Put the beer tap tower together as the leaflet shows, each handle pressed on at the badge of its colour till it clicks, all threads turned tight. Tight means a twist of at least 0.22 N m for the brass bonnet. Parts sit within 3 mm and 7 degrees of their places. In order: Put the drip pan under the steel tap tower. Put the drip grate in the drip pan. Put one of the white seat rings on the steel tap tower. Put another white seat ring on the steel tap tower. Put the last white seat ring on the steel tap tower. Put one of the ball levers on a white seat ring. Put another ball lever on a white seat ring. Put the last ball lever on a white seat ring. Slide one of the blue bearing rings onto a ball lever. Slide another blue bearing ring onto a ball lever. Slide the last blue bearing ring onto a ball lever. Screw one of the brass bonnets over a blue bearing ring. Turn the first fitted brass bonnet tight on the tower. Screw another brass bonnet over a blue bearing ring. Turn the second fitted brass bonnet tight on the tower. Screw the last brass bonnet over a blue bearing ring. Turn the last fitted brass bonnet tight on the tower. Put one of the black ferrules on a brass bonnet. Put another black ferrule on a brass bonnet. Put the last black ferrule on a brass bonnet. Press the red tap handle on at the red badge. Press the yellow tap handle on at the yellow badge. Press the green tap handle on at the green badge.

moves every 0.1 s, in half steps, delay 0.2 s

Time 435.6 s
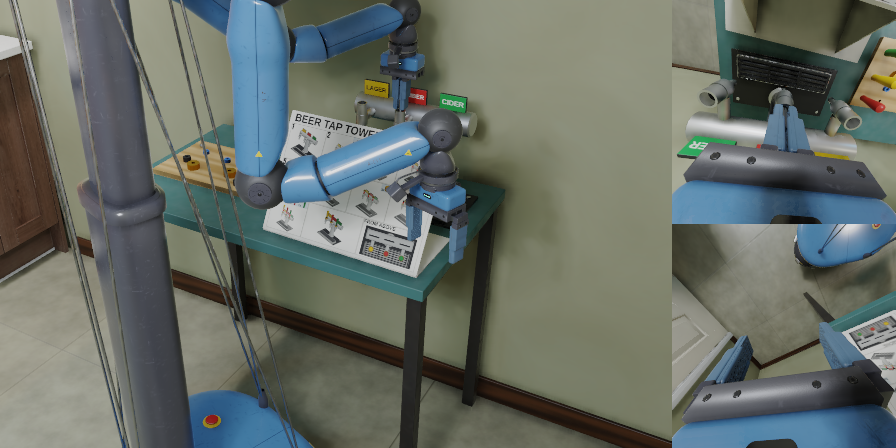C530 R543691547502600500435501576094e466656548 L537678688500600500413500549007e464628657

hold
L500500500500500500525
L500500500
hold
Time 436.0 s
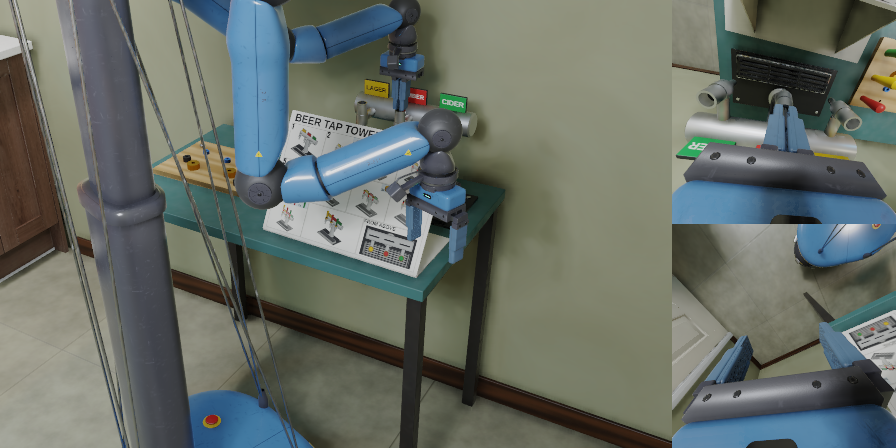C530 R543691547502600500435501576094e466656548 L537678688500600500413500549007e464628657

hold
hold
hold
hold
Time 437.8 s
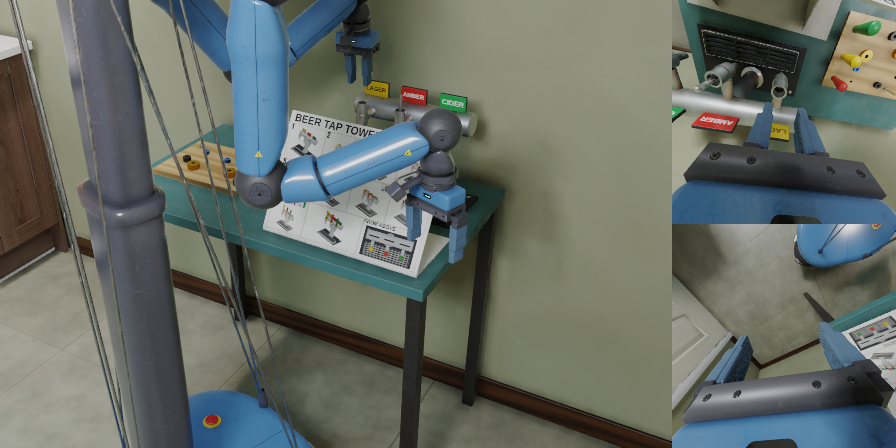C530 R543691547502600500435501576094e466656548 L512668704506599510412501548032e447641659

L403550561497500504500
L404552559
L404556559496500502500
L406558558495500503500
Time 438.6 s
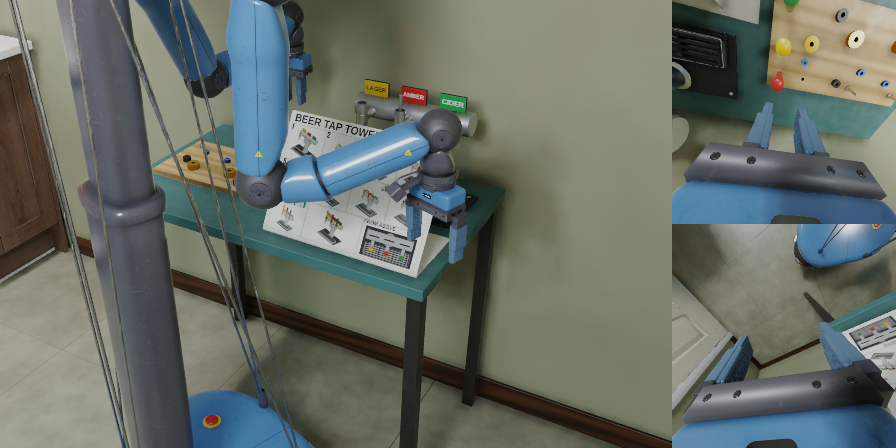C530 R543691547502600500435501576094e466656548 L470690731504600506413500549032e424648662

L409562554496500502500
L412562552496500502500
L417560548497500504500
L431552541497500504500
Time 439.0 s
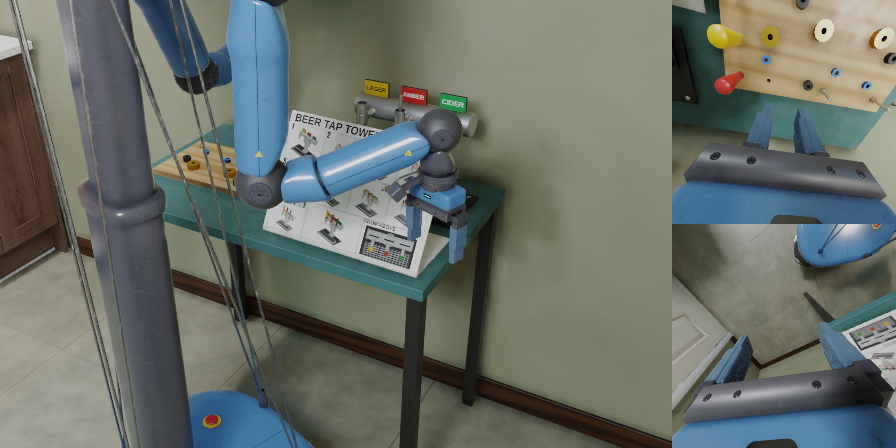C530 R543691547502600500435501576094e466656548 L450704743502600503413500549032e418648667

L445544534
L457536526
L465532520499500503500
L476526514
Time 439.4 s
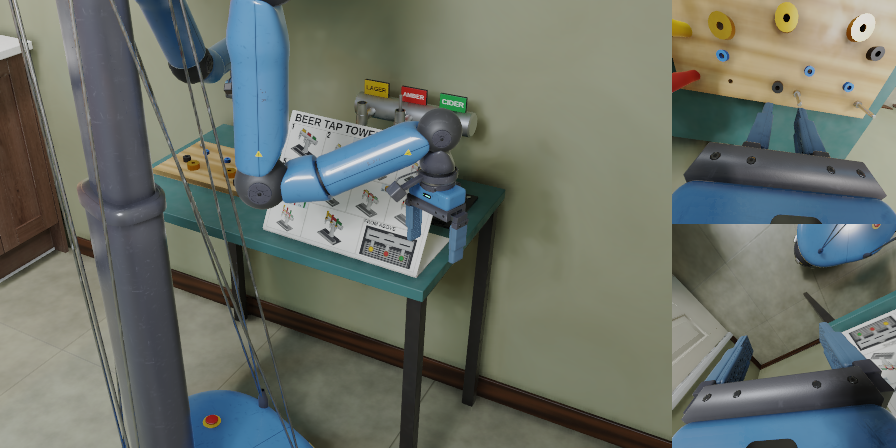C530 R543691547502600500435501576094e466656548 L433717753500600500413500549032e414644675

L487518509
L493512504
L499506503
hold
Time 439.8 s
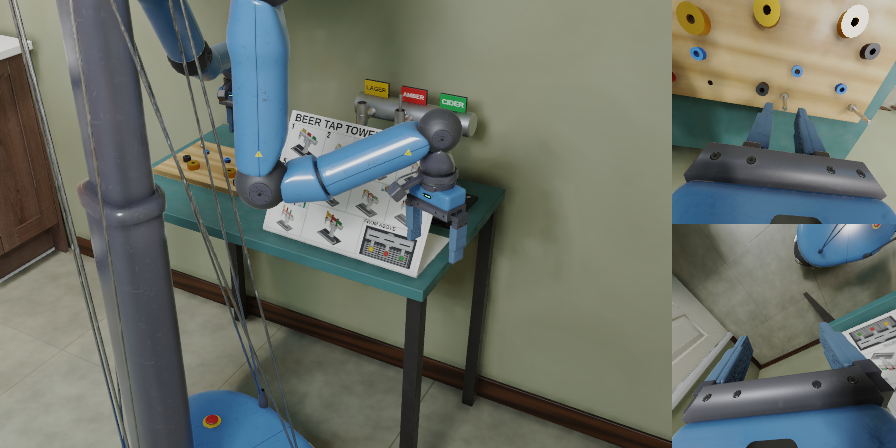C530 R543691547502600500435501576094e466656548 L428723755499600500413500549032e413641680

hold
L500498500
hold
hold
L500514500
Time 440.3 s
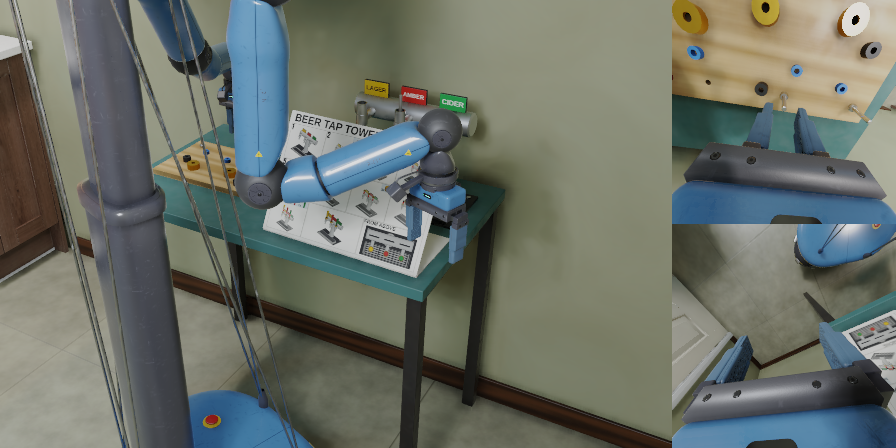C530 R543691547502600500435501576094e466656548 L428723756499600500413499549032e413641681

L498528501499500498500
L498538501
L500544500
L500540500
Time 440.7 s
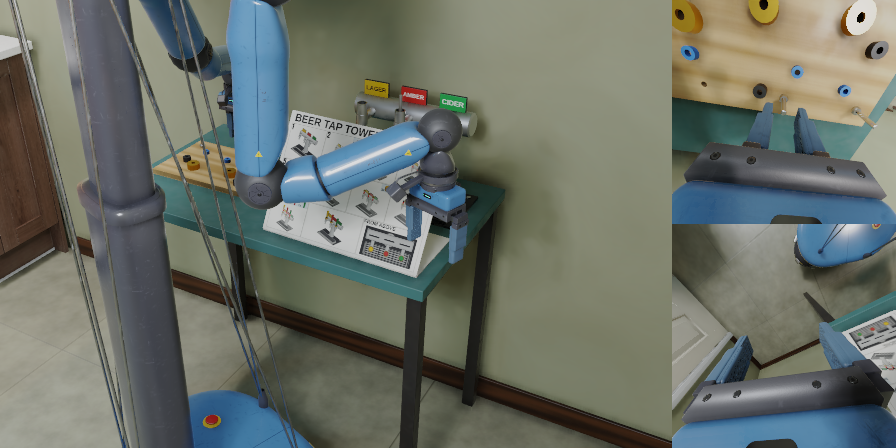C530 R543691547502600500435501576094e466656548 L428727756500600500413500549032e413640682

L500532500500500500468
L500518500
hold
hold
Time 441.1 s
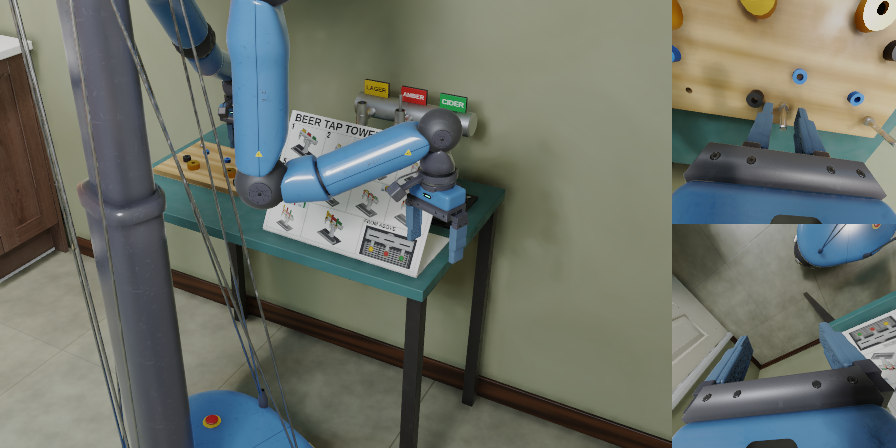C530 R543691547502600500435501576094e466656548 L428736756500600499413500549032e415634689

hold
hold
hold
hold
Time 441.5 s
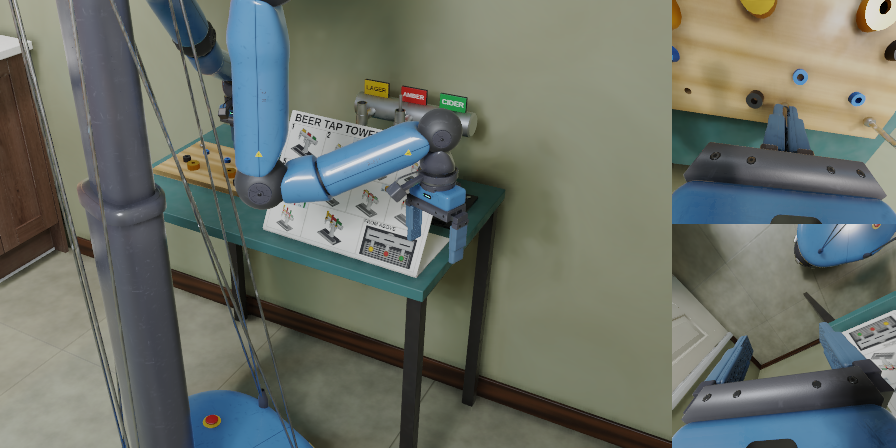C530 R543691547502600500435501576094e466656548 L428736756500600500413500549007e415633690

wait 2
L500482500
L500462500
L507442496504502498500
L516428492505502497500
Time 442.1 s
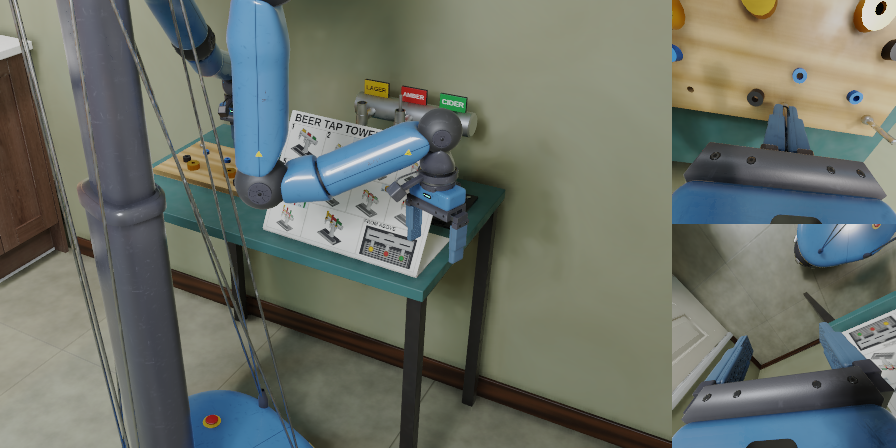C530 R543691547502600500435501576094e466656548 L428733756500600500413500549007e415635688

L528422484507502496500
L539420479509502496500
L551418472512500492500
L561414470513500491500
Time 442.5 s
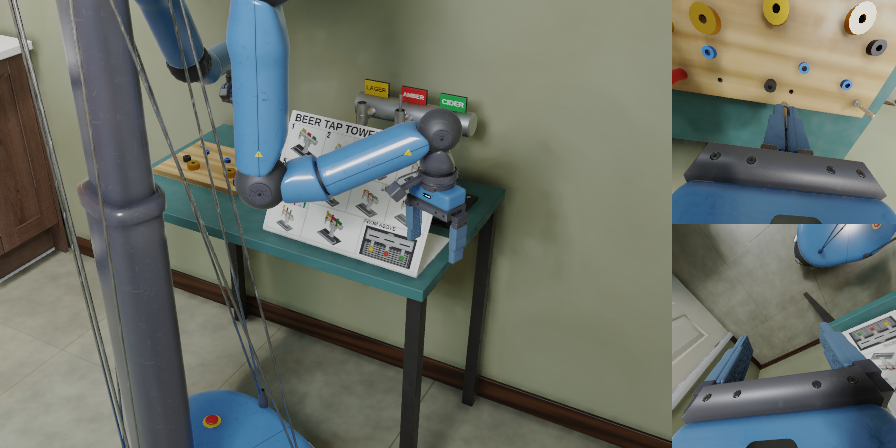C530 R543691547502600500435501576094e466656548 L432718754502600504413500550007e413644676

L567416464512502492500
L574420461510500493500
L583428452
L589436445
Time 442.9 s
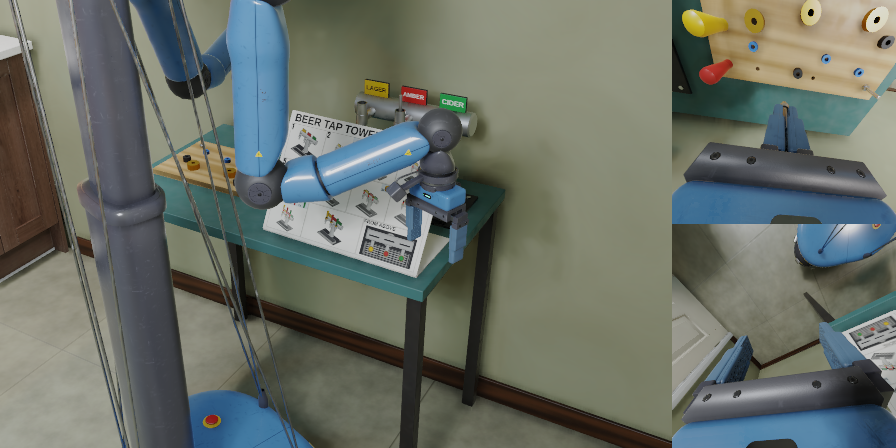C530 R543691547502600500435501576094e466656548 L446699746508599514414500551007e414650664

L594444442498500501500
L595448440496500502500
L596452437493500504500
L596456437493500504500
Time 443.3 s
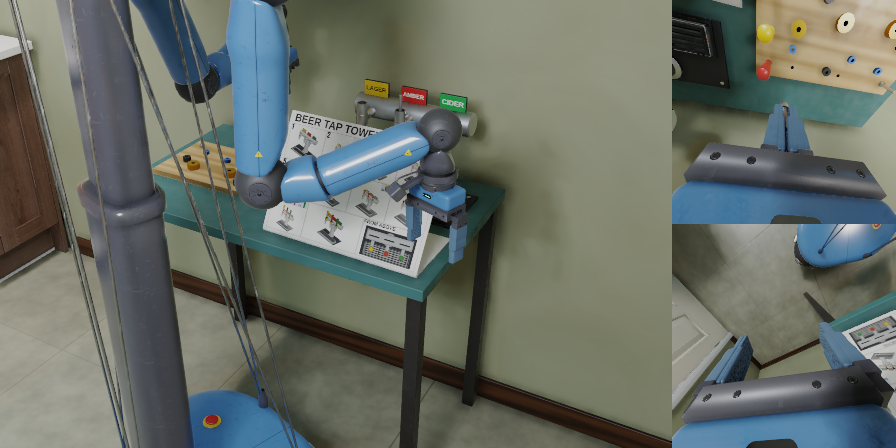C530 R543691547502600500435501576094e466656548 L463687736508598515413500550007e420650660

L598458436494500501500
L597460434495500498500
L593462436497500495500
L588464439500500491500
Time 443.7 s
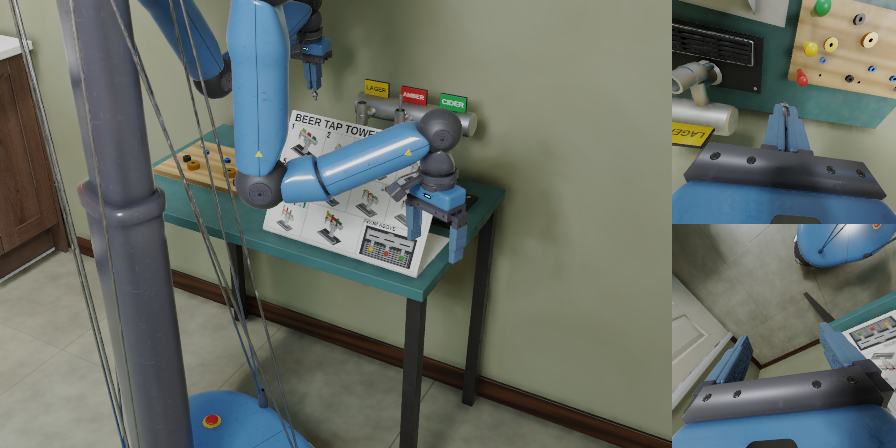C530 R543691547502600500435501576094e466656548 L486676720506599511413500550007e430648660

L576472447502500490500
L561476456502500490500
L548482465496500497500
L542486472493500504500
